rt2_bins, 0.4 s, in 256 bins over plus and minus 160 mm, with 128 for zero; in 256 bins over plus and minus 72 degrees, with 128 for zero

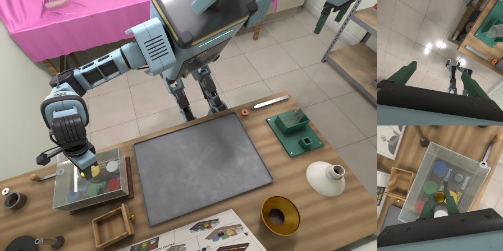R 332 -665 138, 12 -32 -94, -95 -32 -1, 25. L 395 366 282, 0 0 -100, 0 -100 0, 110. Base. Camera 733 -456 769, -47 24 -85, 55 83 -8

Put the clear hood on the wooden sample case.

0 128 128 117 129 129 127 228 128 128 128 128 128 128 0 128 128 128
